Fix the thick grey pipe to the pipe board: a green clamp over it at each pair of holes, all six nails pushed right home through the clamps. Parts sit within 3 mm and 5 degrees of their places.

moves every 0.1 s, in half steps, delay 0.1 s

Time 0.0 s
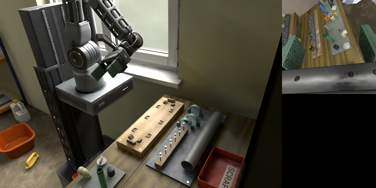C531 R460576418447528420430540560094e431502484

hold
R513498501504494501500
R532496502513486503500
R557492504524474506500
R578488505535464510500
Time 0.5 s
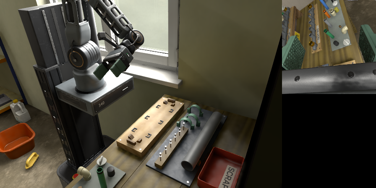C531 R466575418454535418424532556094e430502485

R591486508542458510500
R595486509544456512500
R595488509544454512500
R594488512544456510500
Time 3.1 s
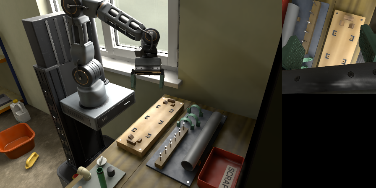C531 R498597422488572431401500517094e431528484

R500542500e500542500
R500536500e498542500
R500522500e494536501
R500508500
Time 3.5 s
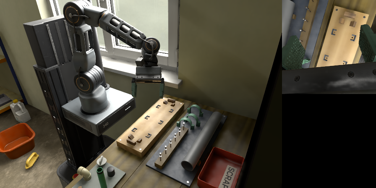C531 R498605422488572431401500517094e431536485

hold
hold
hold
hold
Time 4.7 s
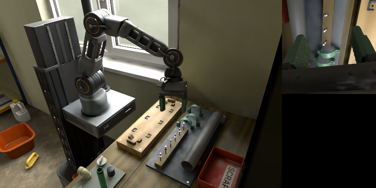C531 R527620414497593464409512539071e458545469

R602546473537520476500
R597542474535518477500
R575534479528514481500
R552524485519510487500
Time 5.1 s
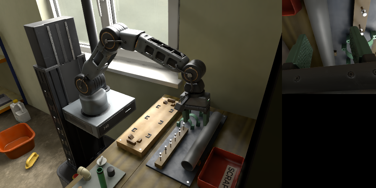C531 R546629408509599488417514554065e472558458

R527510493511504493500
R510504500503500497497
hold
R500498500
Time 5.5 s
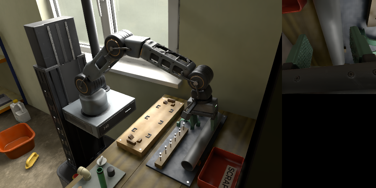C531 R550630408511599492418514556065e474561456

hold
hold
hold
R500516500
R502534500
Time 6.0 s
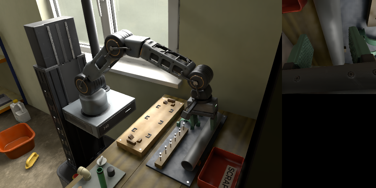C531 R550630407512599492418514556062e474561455

R503550497
R503554497
R503552497
R503544497500500500477
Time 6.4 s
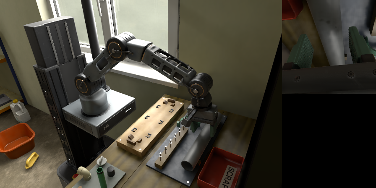C531 R551640407511599492418514556062e477565454

R503538497
R503530497
R501516498
R500504500
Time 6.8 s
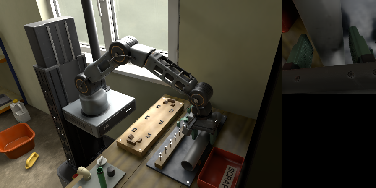C531 R551648406511599493418514556058e479567453

hold
R500500500
hold
R500500500500500500493
R500500500500500500504
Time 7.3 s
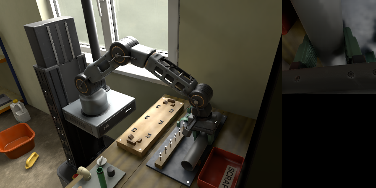C531 R551648406511599492418514556045e479567453

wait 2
R498482500
R496460501
R495436503
R495428503
R497434503
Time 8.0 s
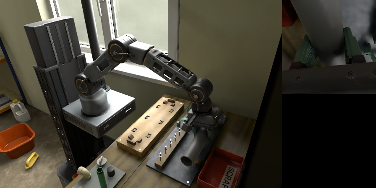C531 R551639407511599492418514556045e476563454

R497452503
R498476500
R500492500
hold
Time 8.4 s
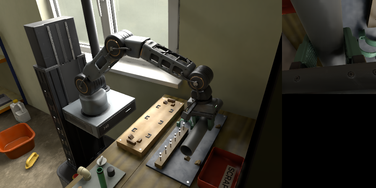C531 R550630407511599492418514556045e474561455

hold
B499500500
B490500500
B476500500
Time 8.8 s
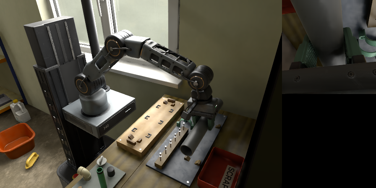C531 R549631408511599493418513556045e473561456

B461500500
B452500501
B453500501
B461500500
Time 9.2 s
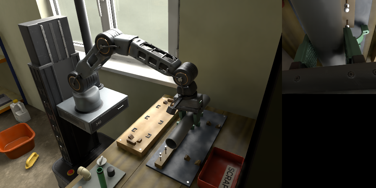C531 R535630419511599492418514556045e459561467

B477500500
hold
hold
hold
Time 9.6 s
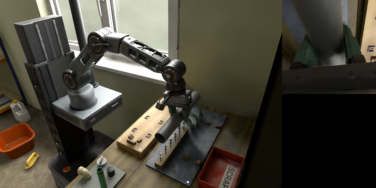C531 R530631423511599492418514556045e455561471

hold
hold
hold
R482498511
R460498522
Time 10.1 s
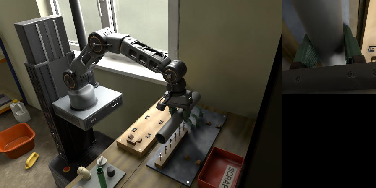C531 R530631423511599492418514556045e454560471

R435496539
R419498549
R412504553
R416512552
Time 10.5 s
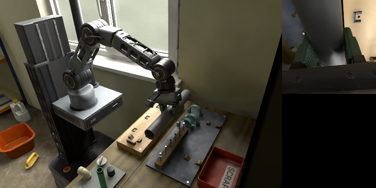C531 R516630431512599492418514556045e442549479

R434516541
R456514530
R477508514
hold
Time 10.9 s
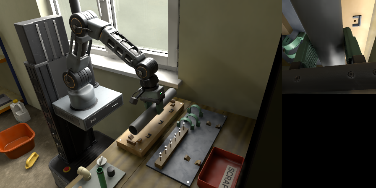C531 R504633439512599492418514556045e434544484

R500500500
R502500500
hold
hold
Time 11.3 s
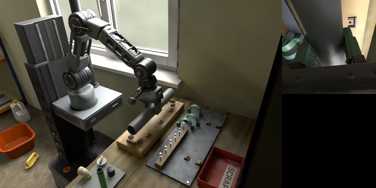C531 R504634439511599493418514556045e434544484

R500514500
R500528500
R500536498
R498532499
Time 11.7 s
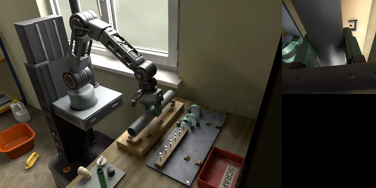C531 R504638439511599493418514556045e436545482

R498526500
R500520500
R500512500
hold
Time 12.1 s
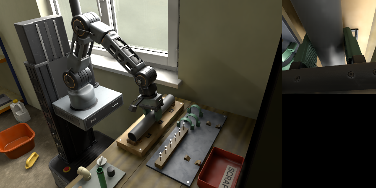C531 R504643439511599493418514556045e438546481

hold
hold
R500502500
hold
R500502500
hold
hold
R500504500500500500511
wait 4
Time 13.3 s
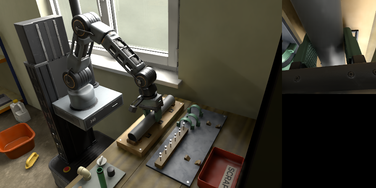C531 R504643439512599492418514556052e438546481

hold
R498488500
R497470503
R497446503498498500500
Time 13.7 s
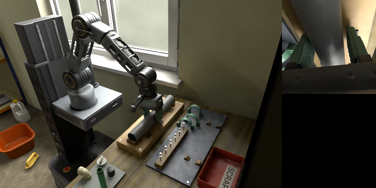C531 R503641439512599492418514556056e437546482

R497428505496494499500
R502430501485486499497
R511452495470478503500
R520476489456472505500
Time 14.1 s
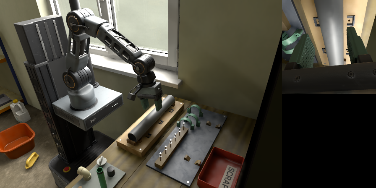C531 R504628439512598482413519546056e431542487

R521490486449470502500
R521494486449468500495
R523498486451464500500
R527498485452460497497
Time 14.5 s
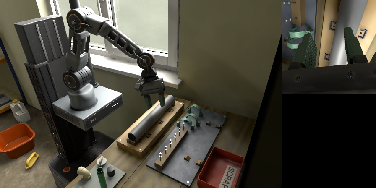C531 R509626436518586452406529516048e431542490

R530498488455456495500
R531498490461454493500
R531498492468452494500
R529498493474450496495
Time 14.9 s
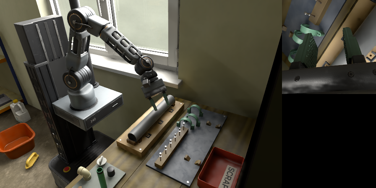C531 R515626434540569439408532476045e431542491

R530500495481450499500
R530502497484450502500
R530502497487450505500
R530502497489448513494
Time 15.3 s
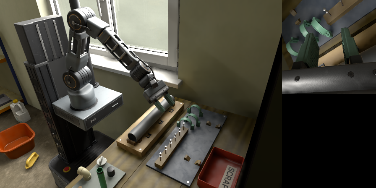C531 R522626433560563450423526441040e432542489

R530504497487446522500
R532504496485446524497
R534502496485448522500
R528502497486456520500
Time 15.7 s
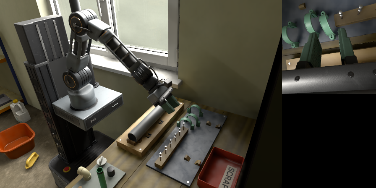C531 R528627432565569468448508415031e435544484

R520502497490470517500
R512502497495484512500
R506500499497494505500
hold
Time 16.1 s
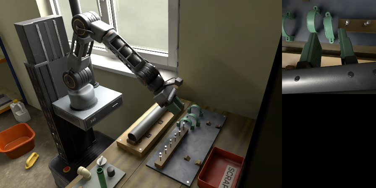C531 R531628432562574474461500408031e438546482

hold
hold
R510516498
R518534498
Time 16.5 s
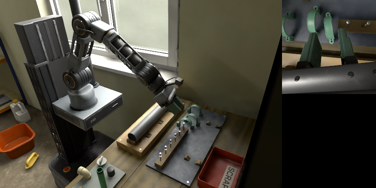C531 R532629432563573474461500408031e439546482

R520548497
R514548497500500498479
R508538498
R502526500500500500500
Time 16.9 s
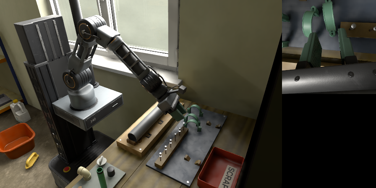C531 R535639431563573473461500408031e445550479

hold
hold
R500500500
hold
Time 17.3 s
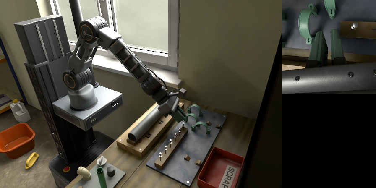C531 R535640431563573473461500408010e445551478

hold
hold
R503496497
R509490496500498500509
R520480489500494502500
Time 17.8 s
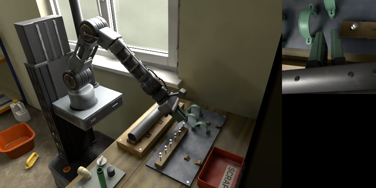C531 R535639431563573474461500408010e445551478

R530470480503492503518
R538458472503490505500
R540454470501488506522
R533462475501490504500
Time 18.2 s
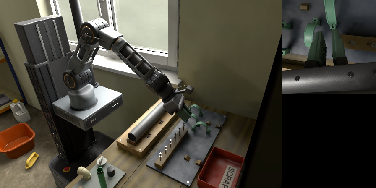C531 R542632426562575479467500405023e448554476

R525474484501492504500
R513486493
hold
R500500500
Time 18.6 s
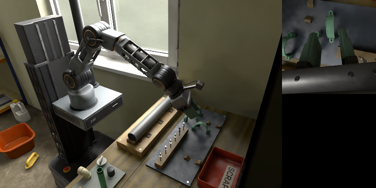C531 R546628423561577482472500404032e449555474

hold
R502502500
R508514498500502498500
R514530497
R516542496500504500500
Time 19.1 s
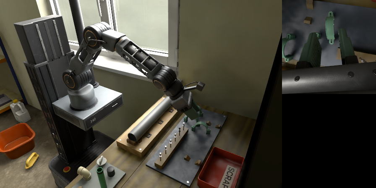C531 R548631423562576481471500404032e451557473

R514546499500504500478
R510540500
R504532499
R500518498
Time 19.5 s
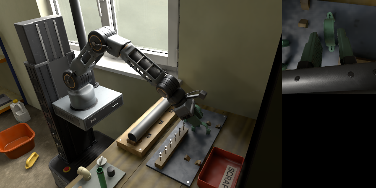C531 R550639423562576480469500405020e455561472

hold
hold
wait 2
R498482500
R498458500
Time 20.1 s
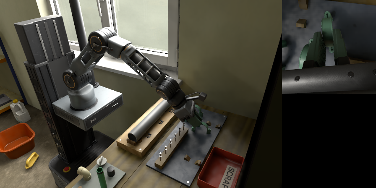C531 R550640422562576480469500405017e454561472

R490428500
R475420500500502500500
R446430497500508500500
R421454497500512502500
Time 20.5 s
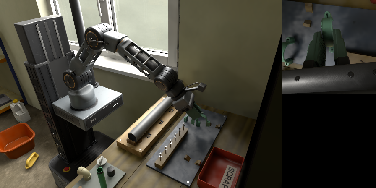C531 R546625423561576480468500405017e447553475

R402478495500514502500
R394496495500514500500
R388504497500514500500
R388504497500514500500
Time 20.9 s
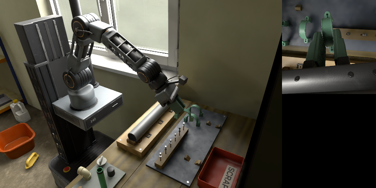C531 R526621422559576474459500409017e433544481

R387502495500516502500
R387502495500516502500
R390504496500514502500
R398504496500514500500
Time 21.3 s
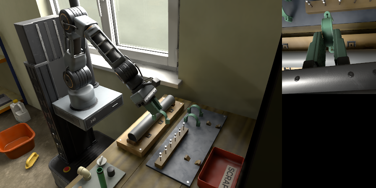C531 R502621421556576468449500414017e419539489

R420502495500512500500
R444502497500508500500
R470504497
hold
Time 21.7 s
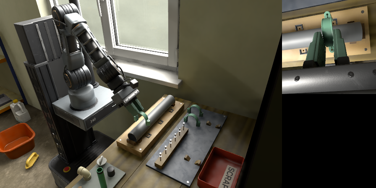C531 R487621421554576464444501417017e413537494

hold
hold
R502514500
R503530497501500498500
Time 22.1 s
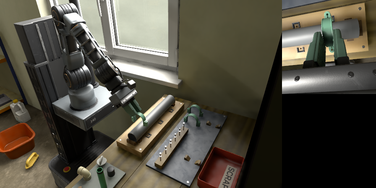C531 R487622421554576464444500417017e414538493

R503546497
R501552498501500498500
R502544500
R502530500
